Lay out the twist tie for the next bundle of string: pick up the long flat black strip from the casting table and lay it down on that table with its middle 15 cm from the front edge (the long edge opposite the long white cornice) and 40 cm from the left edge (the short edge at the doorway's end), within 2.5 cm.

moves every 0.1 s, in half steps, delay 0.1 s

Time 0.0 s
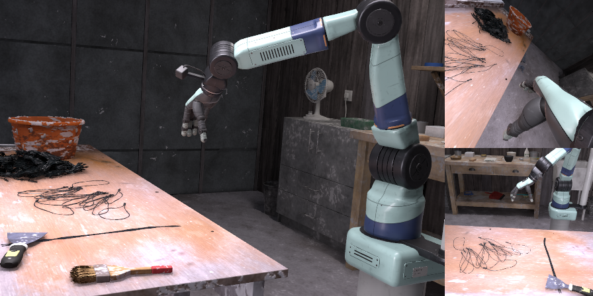C508 R485543613500600500454500589096t515488623i521606624m504606625r487607622l472604602e590462571

hold
Rm500498500
Ri498500500m500481499r500489501l500498501
Ri496500500m500456485r500458494l502476507
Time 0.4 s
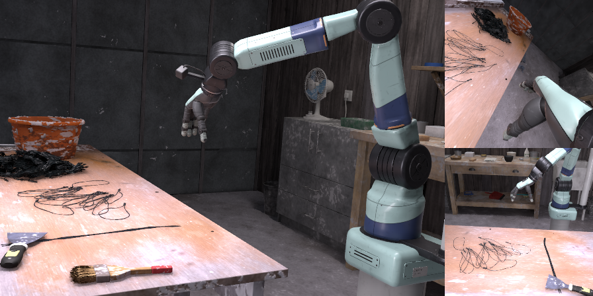C508 R485543613500600500454500589096t515488623i521606624m504601625r487605622l472604602e590462571

Ri495500500m502444462r502436467l506446496
Rm502458456r503448447l507438468
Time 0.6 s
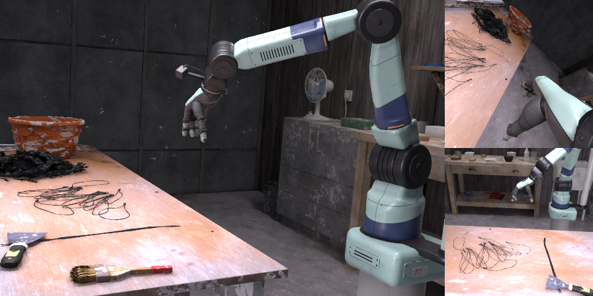C508 R485543613500600500454500589081t515488623i518606624m504562610r488564615l474579609e590462571

Ri498500500m502481468r502475456l504461454
Rl502488462
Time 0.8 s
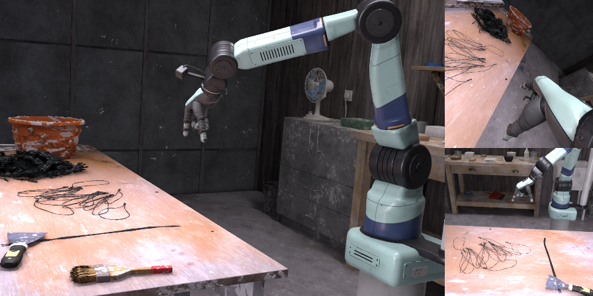C508 R485543613500600500454500589071t515488623i516604624m506544582r490540575l478538577e590462571

Rm500498493
Rt500501500i499499500m500500495r500501495l501500494
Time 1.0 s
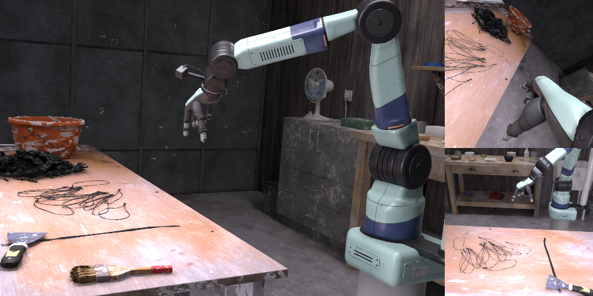C508 R485543613500600500454500589071t515488623i516605624m506543578r490539571l479539562e590462571

R493506488t500511501i499489501
R479516468t500512501l500500499
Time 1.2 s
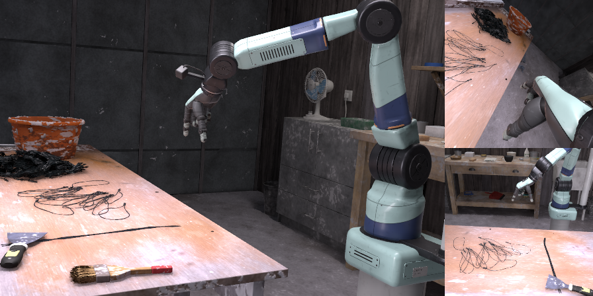C508 R485543613500600500454500589067t515491624i515602625m506544575r490540567l479539560e590462571

R461528444500498500500t500514499i500485496
R449538426t500512494i500487489
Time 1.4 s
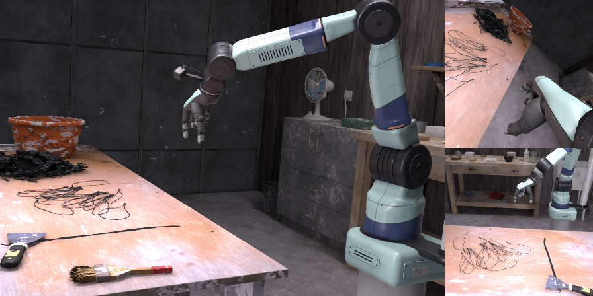C508 R483545609500600500454500589053t515500624i515592624m506544574r490540567l479539560e588463569

R441544414500496500500t500513486i501486483
R438548406t500511485i501489487
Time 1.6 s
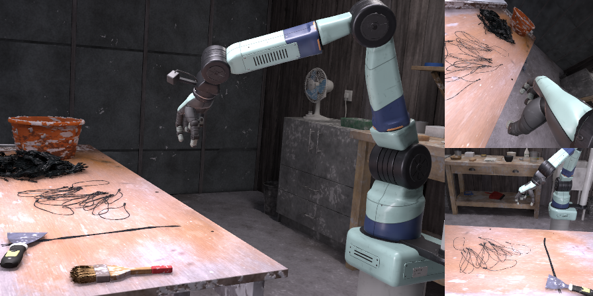C508 R478548602500600500453500588038t515509618i515581615m506544574r490540567l479539560e584466566

R436548405t501511488i502490493
R434550402500496500500t502512494i502490498
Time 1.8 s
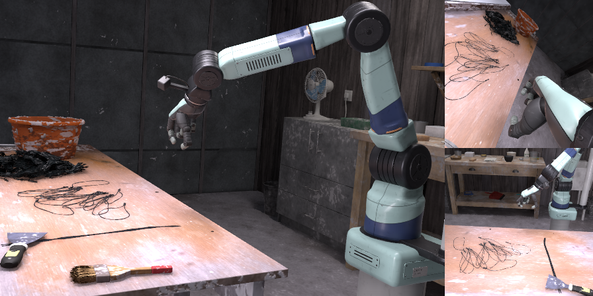C508 R473552595500600500452500588029t516516609i516575608m506544574r490540567l479539560e579469563

R432548403i501495500
R434550402t500504499i500495500
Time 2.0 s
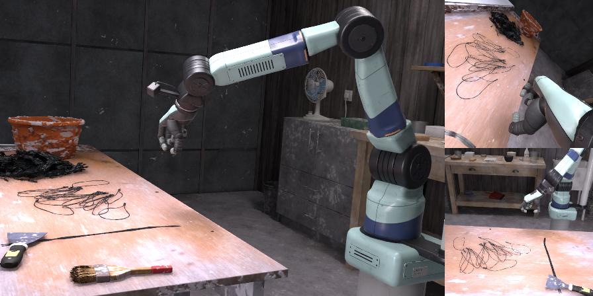C508 R468556587500600500451500587019t517523607i517570608m506544574r490540567l479539560e575473559

R435550403498498501500
R435550403498496501500
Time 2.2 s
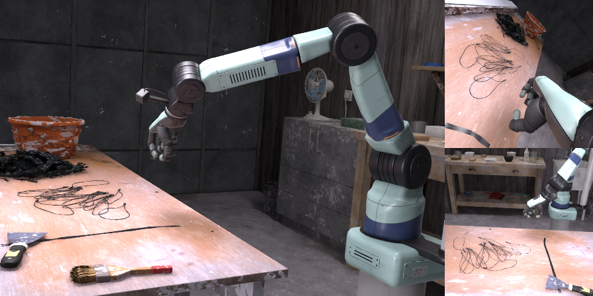C508 R463560580500600500451500587017t517524606i517568608m506544574r490540567l479539560e570478556

R435548406t500502500
R434548404500496500500
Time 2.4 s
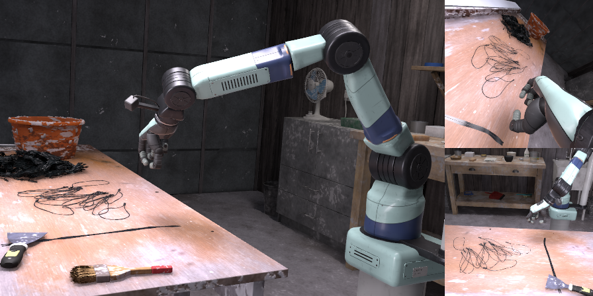C508 R457563572500600500450500587017t516524606i517568608m506544574r490540567l479539560e565483553

R435550403t501503500
R435550403500496500500t500500499i500497499r500500499
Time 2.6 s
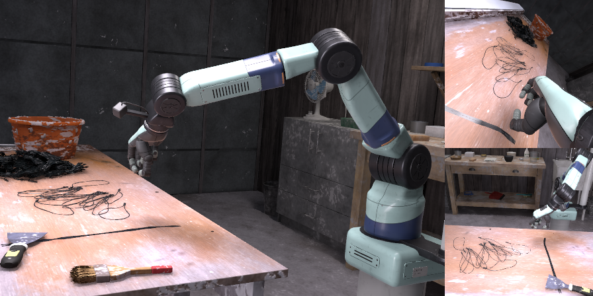C508 R452567564500600500449500586015t517526606i517568608m506544574r490540567l479539560e561489550

R436556407t501503499i501495498m500500498r500500497l500500498
R439562411498496501500t500501500i500498500m501500500r500500499l501500500
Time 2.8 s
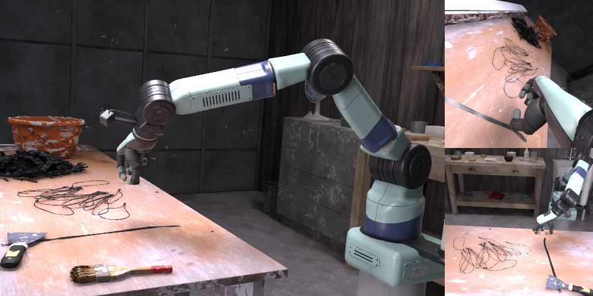C508 R447571557500600501448500586013t517526606i518565607m506544574r490540566l479539559e556496547

R445574421i500502501m500500501
R455584433r500500501l500500501
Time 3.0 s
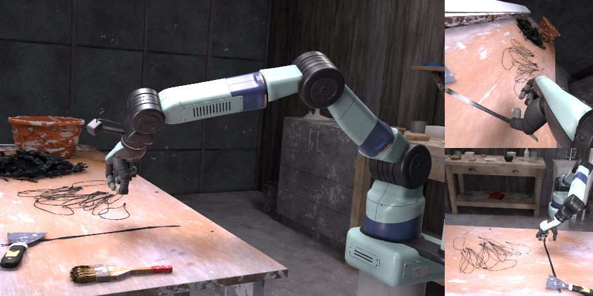C508 R443576550500600500448500585012t517528606i517565607m507543574r490540565l479539559e551503546

R466584450i500502500
R478576467
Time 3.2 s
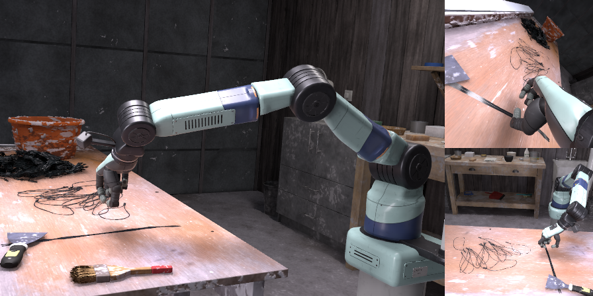C508 R439583546500600500448500585013t517527606i518567608m506544575r490540566l479539559e548511544

R486554480
R494532489
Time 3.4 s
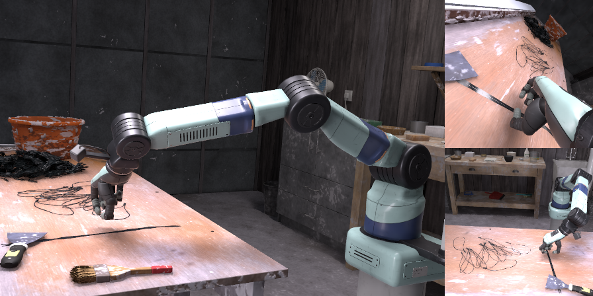C508 R438589544500600500448500585013t517527606i518567608m506544575r490540566l478539560e546515544

hold
hold
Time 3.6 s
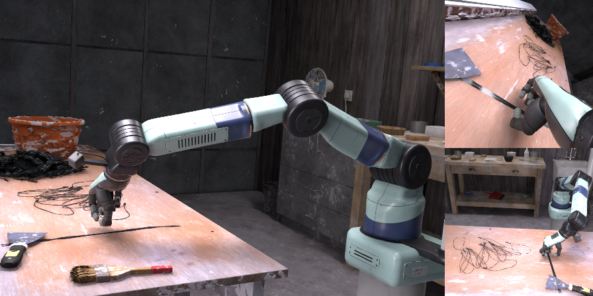C508 R438590543500600500448500585013t517527606i518567608m506544575r490540566l478539560e545516544

hold
hold
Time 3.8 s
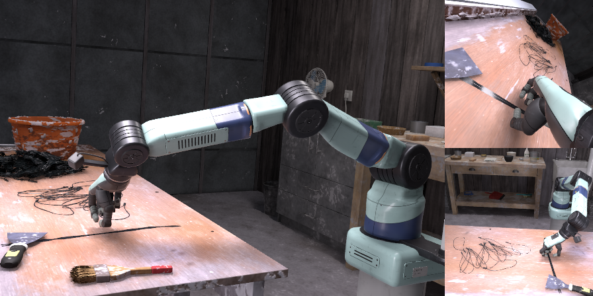C508 R438590543500600500448500585013t517527606i518567608m506544575r490540566l478539560e545516544

hold
R500502500
R500506500
R500510500
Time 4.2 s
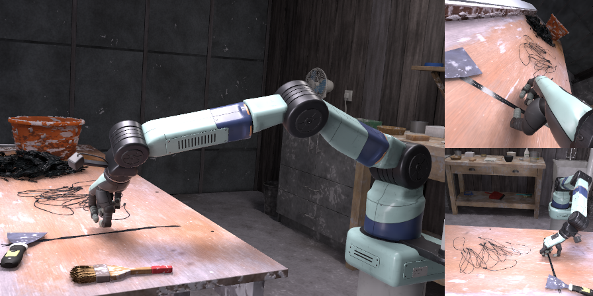C508 R438590543500600500448500585013t517527606i518567608m506544575r490540566l478539560e545516544

R503512500
R503512500
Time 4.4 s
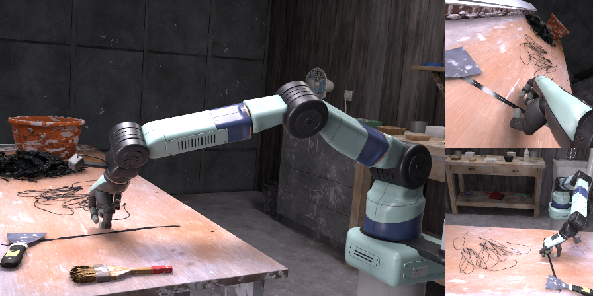C508 R438591543500600500448500585013t517527606i518567608m506544575r490540566l478539560e545517543

R503512500
R503512500
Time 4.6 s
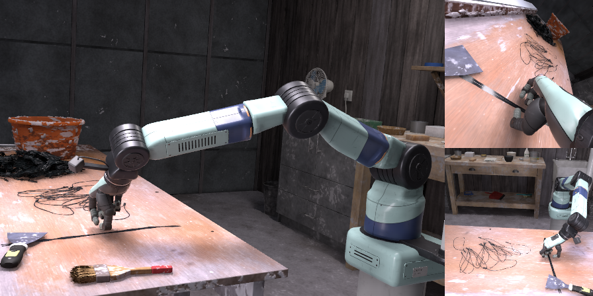C508 R438592543500600500448500585013t517527606i518567608m506544575r490540566l478539560e545517543

R503514500
R503514500
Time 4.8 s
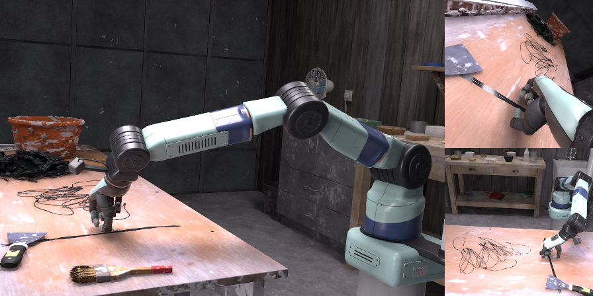C508 R438593543500600500448500585013t517527606i518567608m506544575r490540566l478539560e545517543

R500514500
R500514500
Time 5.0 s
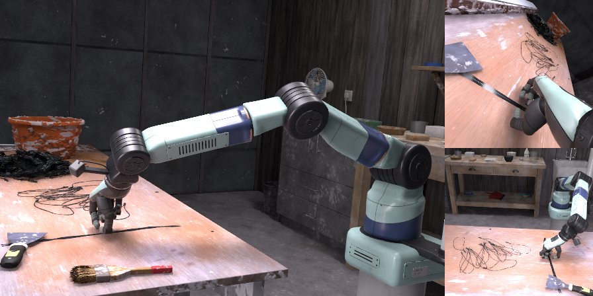C508 R438595543500600500448500585013t517527606i518567608m506544575r490540566l478539560e545517543

R500512500
R500512500
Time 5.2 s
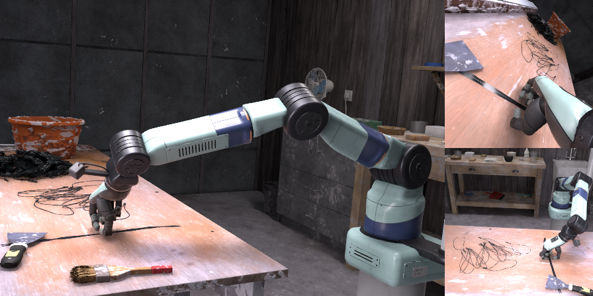C508 R438596543500600500448500585013t517527606i518567608m506544575r490540566l478539560e545518543

R500512500
R500514500
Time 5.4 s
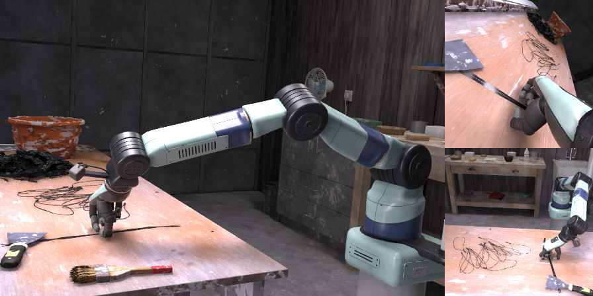C508 R438596543500600500448500585013t517527606i518567607m506544575r490540566l478539560e545518543

R500500500
hold
hold
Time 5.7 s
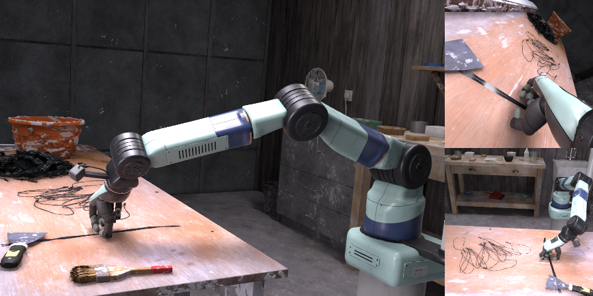C508 R438596543500600500448500585013t517527606i518567607m506544575r490540566l478539560e545518543

Ri499500501
hold
Ri499500501
Rt500505500i500496501
Rt501505500i501495500
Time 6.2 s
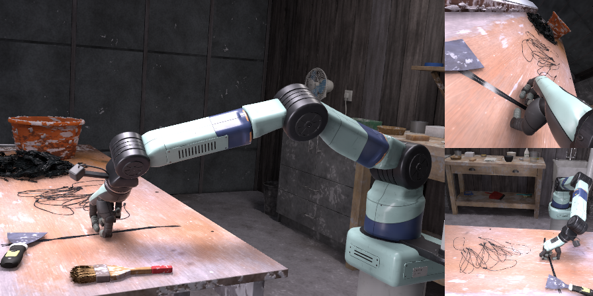C508 R438596543500600500448500585013t517527606i517567607m506544575r490540566l478539560e545518543

hold
Ri501495500
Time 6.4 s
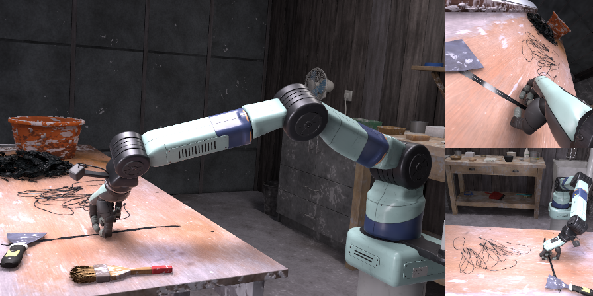C508 R438596543500600500448500585007t517531606i518563608m506543574r490540566l478539560e545518543

Rt500501500i500495500
Rt500501500
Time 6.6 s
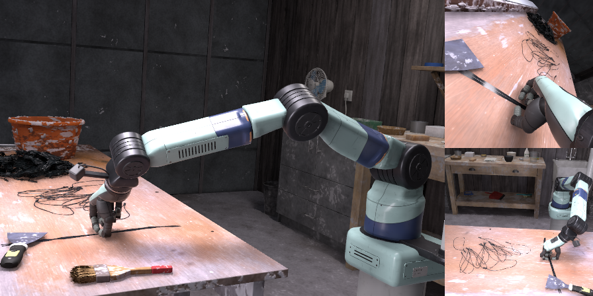C508 R438596543500600500448500585005t518532606i518561608m506543574r490540566l478539560e545518543

Rt500502500i500495500
Rt500503500i501495500
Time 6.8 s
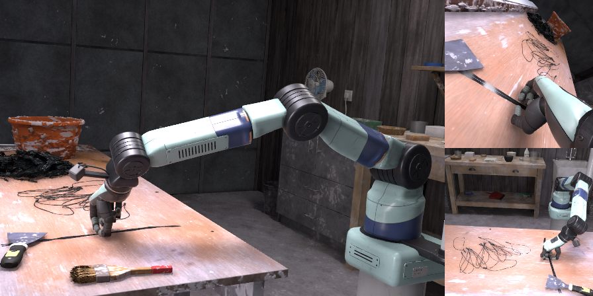C508 R438596543500600500448500585003t518533606i518559608m506543574r490540566l478539560e545518543

Rt500504500
Ri501495500
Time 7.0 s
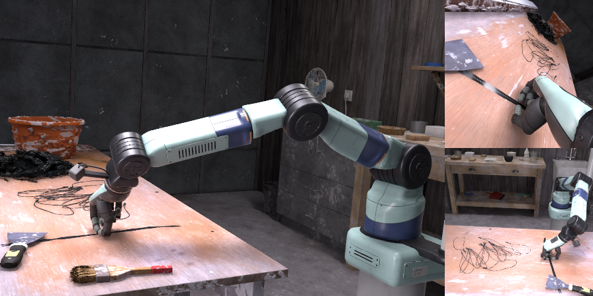C508 R438596543500600500448500585000t518535606i519556608m506543574r490540566l478539560e545518543

Rt500503500i500496500
Rt500503500
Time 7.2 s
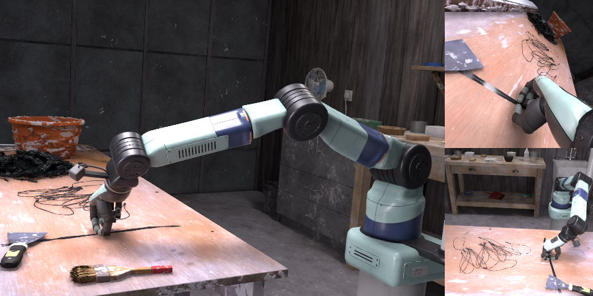C508 R438596543500600500448500585000t518537606i519553607m506543574r490540566l478539560e545518543

hold
Rt500504500i501496499
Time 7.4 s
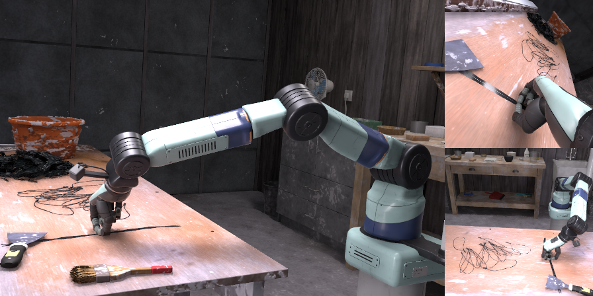C508 R438596543500600500448500585000t518538607i519552608m506543574r490540566l478539560e545518543

Rt500504500
Rt500505500
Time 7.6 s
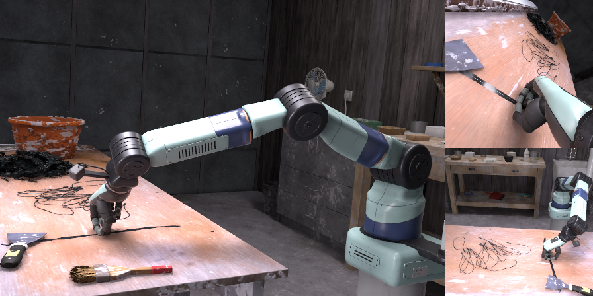C508 R438596543500600500448500585000t518540607i520551608m506543574r490540566l478539560e545518543

hold
Rt500502498m500500499
R500504500t500503498m500500497r500500498l501501498
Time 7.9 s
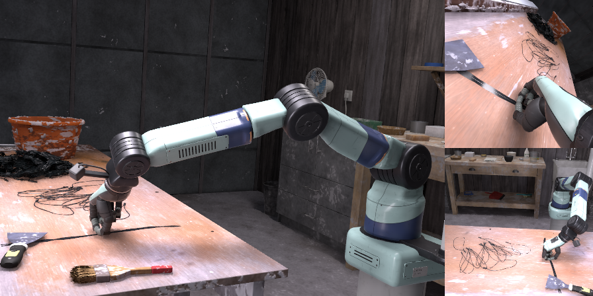C508 R438596543500600500448500585000t518540607i520550608m506544573r490540565l478539559e545518543

R500500500i500496498r500500497
R500494500m500500497l501500497
R500488500m500500497r500500497l500500498
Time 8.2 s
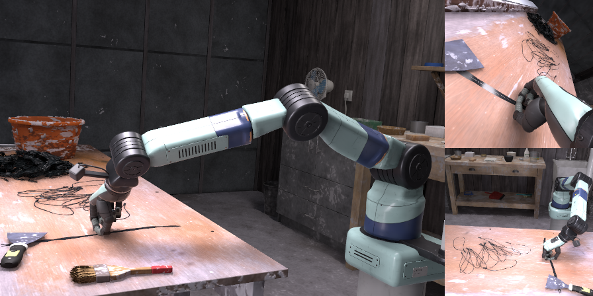C508 R438596543500600500448500585000t517540607i519550608m506544571r490540563l479540557e545518543

R500480500m500500497l500500498
R500476500m500500497r500501498l500501498
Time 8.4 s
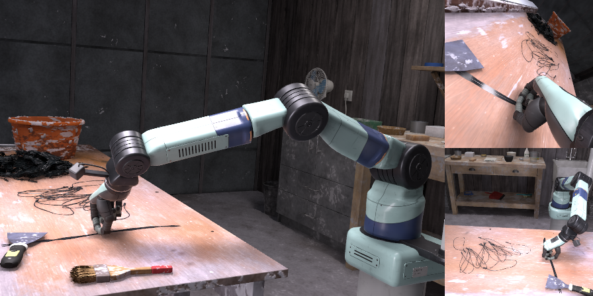C508 R438595543500600500448500585000t517540607i519550608m506544570r490540562l479540556e545517543

R500472500
R500472500r500501499
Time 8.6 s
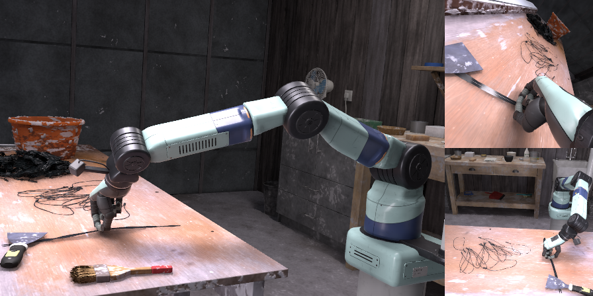C508 R438593543500600500448500585000t517540607i519550608m506544568r490541561l479540555e546516543

R500478500
hold
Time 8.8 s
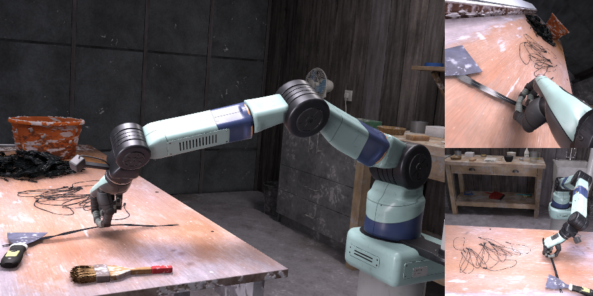C508 R438590543500600500448500585000t517540607i519550608m506544568r490541561l479541555e546515543

hold
hold
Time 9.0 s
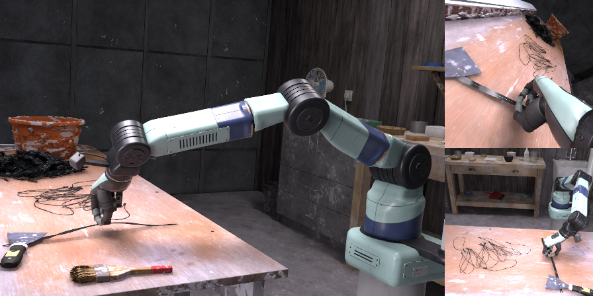C508 R438590543500600500448500585000t517540607i519550608m506544568r490541561l479541555e546515543

hold
R512498508502500499500
R525496518
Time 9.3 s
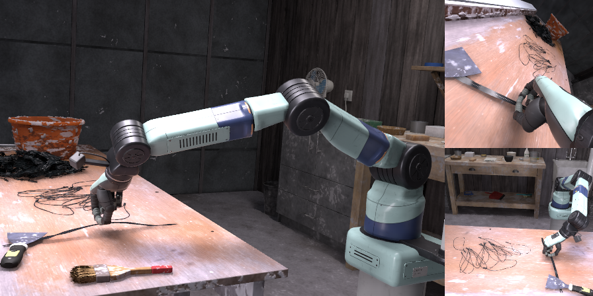C508 R438590543500600500448500585000t517540607i519550608m506544568r490541561l479541555e546515543

R541492528
R553490536
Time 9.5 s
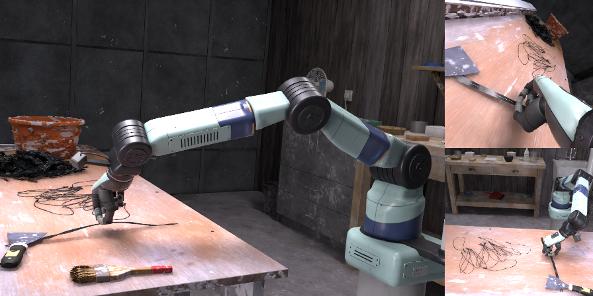C508 R441589545500600500448500585000t517540607i519550608m506544568r490541561l479541555e548511543

R567484546500498500500
R575474552500494500500
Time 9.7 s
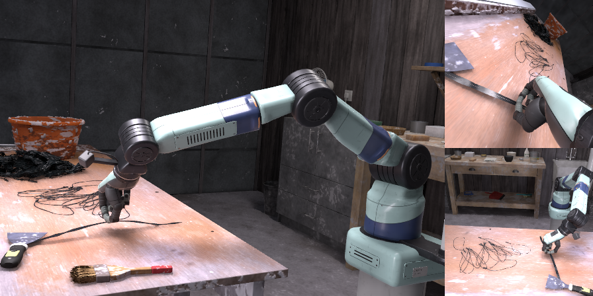C508 R445589548500600500448500585000t517540607i519550608m506544568r490541561l479541555e552505543

R572454555500488500500
R562436555500480500500
